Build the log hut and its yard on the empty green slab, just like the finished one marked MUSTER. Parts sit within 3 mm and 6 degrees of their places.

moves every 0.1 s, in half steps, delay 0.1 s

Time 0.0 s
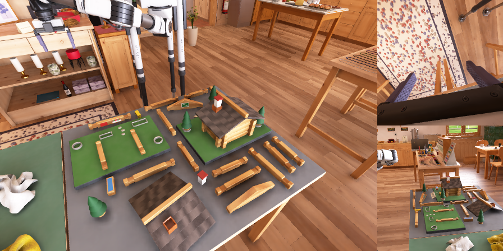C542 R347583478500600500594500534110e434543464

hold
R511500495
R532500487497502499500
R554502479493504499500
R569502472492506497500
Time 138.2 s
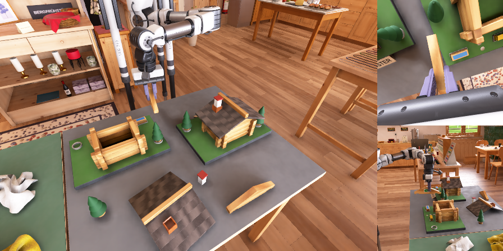C542 R463608406500600501404500472017e526550474

R426490440498576501500
R426498442498574501500
R428502441500574500500
R428504441500576500500
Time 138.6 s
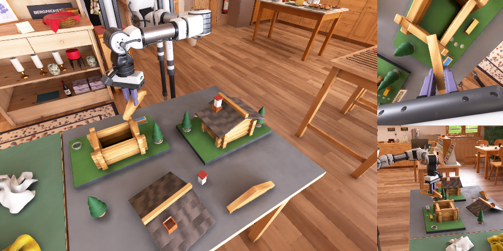C542 R447606393500600501404500528017e514550456

R429506443498576501500
R433510445497570499500
R439514449497564499500
R450514459500552500500
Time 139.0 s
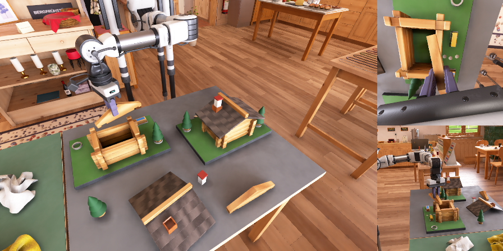C542 R431608381501600501433500574017e500551442

R465512472500538500500
R482506484498520501500
hold
R500500500
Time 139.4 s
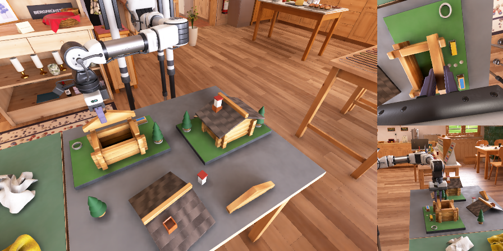C542 R425610376501600500452500588017e491553436

hold
R500502500
R500510500
R501518502
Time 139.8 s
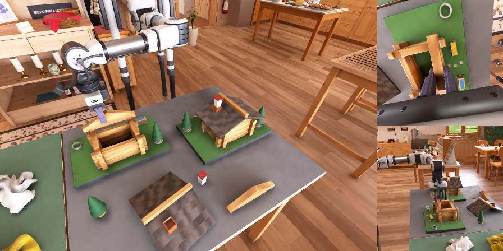C542 R425610376501600500452500587017e491553436

R501522502
R501522502
R500518500
R500514500500500500513
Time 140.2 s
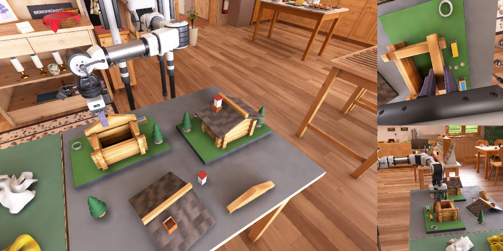C542 R425615376501600500451500587017e491555436

hold
hold
hold
hold
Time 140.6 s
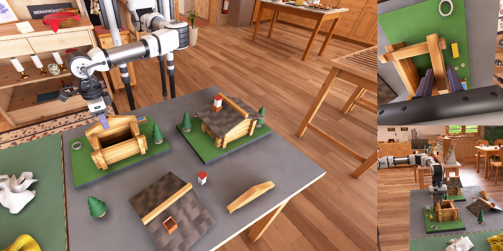C542 R425616376501600500451500587030e491556436

R500500500
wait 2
R500472500e496494497
R500442500
R500430500
R500436500
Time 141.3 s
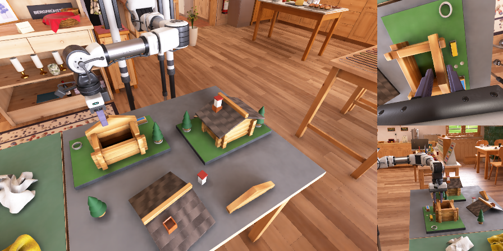C542 R425610376501600500451500587030e491554436

R499462498
R500486500
R500500500
hold
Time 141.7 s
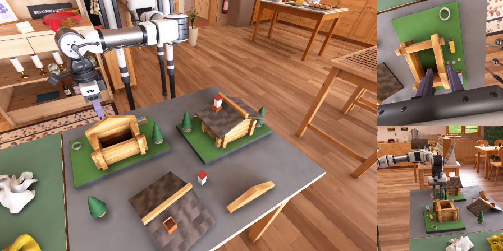C542 R425601376501600500452500587030e491550436

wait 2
B503499500
B512497500
B525494500
B537491500
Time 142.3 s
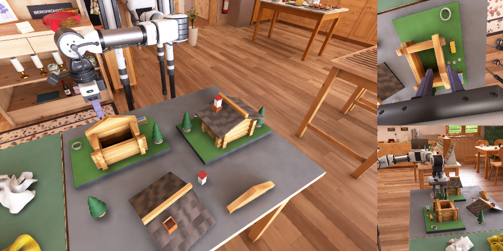C542 R425601374501600500452500587030e491550434

B547489500
B555487500
B560486499
B562485499
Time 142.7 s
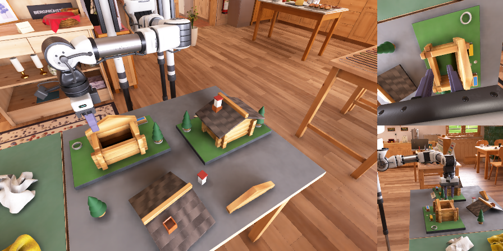C542 R427601354501600500452500587030e493550415

B560485500
B555487500
B548489500
B540490500
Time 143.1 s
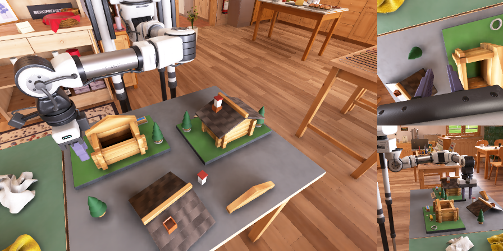C542 R430602327501600500452500588030e496550388

B529493500
B516496500
hold
hold
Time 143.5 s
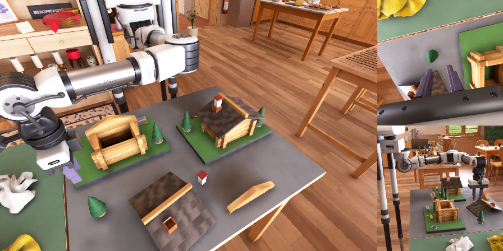C542 R432602313501600501452500588030e498550374

hold
hold
hold
hold
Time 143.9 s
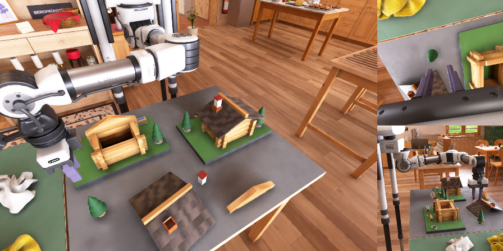C542 R432601314501600500452500588030e498550375

hold
R505514491500500500517
R512530483
R518544476
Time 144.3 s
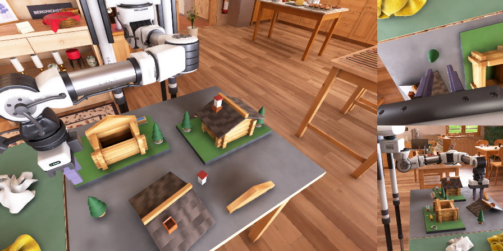C542 R432603313501600500451500587030e498550374

R518550472
R515548475
R511538482498498501500
R506520489
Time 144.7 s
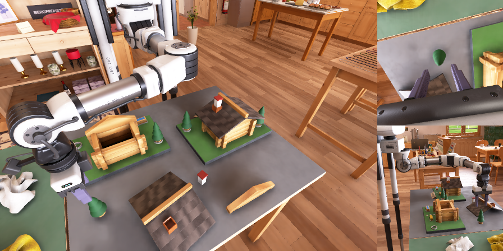C542 R436614308501600501451500587047e497555373

R503506496500500500500
hold
hold
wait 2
R497504504
